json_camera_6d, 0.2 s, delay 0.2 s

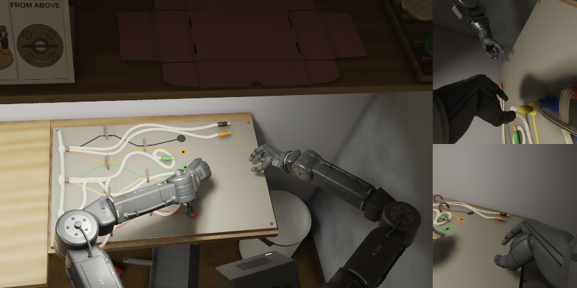R 113 60 1603, -68 48 56, -15 -83 54, 13, tips 13 21 104, 13 57 105, 5 36 62, -8 34 56, -18 33 50. L -68 91 1526, -36 5 93, -84 42 -34, 13, tips 13 -21 104, 13 -57 105, 5 -36 62, -8 -34 56, -18 -33 50. Base. Camera 1385, 14 -55 -82
{"right": {"position": [0.113, 0.060, 1.603], "rotation": [-0.722, -0.282, -0.632, -0.145, -0.831, 0.537], "gripper": 0.013, "thumb": [0.013, 0.021, 0.104], "index": [0.013, 0.057, 0.105], "middle": [0.005, 0.036, 0.062], "ring": [-0.008, 0.034, 0.056], "little": [-0.018, 0.033, 0.050]}, "left": {"position": [-0.068, 0.091, 1.526], "rotation": [0.410, 0.905, 0.115, -0.838, 0.423, -0.345], "gripper": 0.013, "thumb": [0.013, -0.021, 0.104], "index": [0.013, -0.057, 0.105], "middle": [0.005, -0.036, 0.062], "ring": [-0.008, -0.034, 0.056], "little": [-0.018, -0.033, 0.050]}, "base": [0.000, 0.000, 0.000]}

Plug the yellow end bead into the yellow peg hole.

{"right": {"position": [0.113, 0.060, 1.603], "rotation": [-0.722, -0.282, -0.632, -0.145, -0.831, 0.537], "gripper": 0.013, "thumb": [0.013, 0.021, 0.104], "index": [0.012, 0.058, 0.105], "middle": [0.005, 0.037, 0.062], "ring": [-0.008, 0.034, 0.055], "little": [-0.018, 0.033, 0.049]}, "left": {"position": [-0.061, 0.084, 1.518], "rotation": [0.682, 0.732, 0.015, -0.648, 0.613, -0.451], "gripper": 0.013, "thumb": [0.013, -0.020, 0.105], "index": [0.013, -0.057, 0.105], "middle": [0.005, -0.036, 0.062], "ring": [-0.008, -0.034, 0.056], "little": [-0.018, -0.033, 0.050]}, "base": [0.000, 0.000, 0.000]}
